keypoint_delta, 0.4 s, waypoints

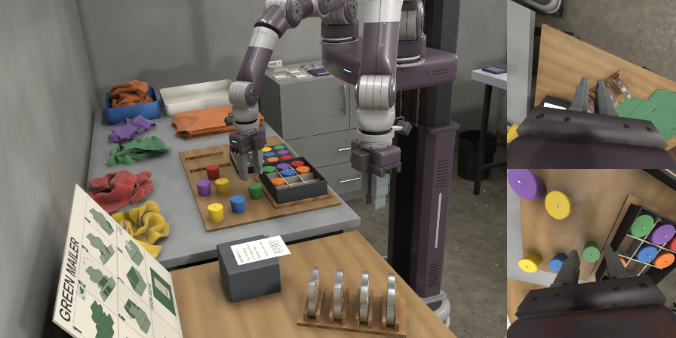R -52 553 1233, 0 100 0, 71 0 71, 46. L 208 476 879, 1 100 -1, 45 -1 -89, 16. Base. Camera 634, -3 40 91, 100 8 0

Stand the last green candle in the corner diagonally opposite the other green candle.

R497528497492499494507500508 L500500500 B500500500
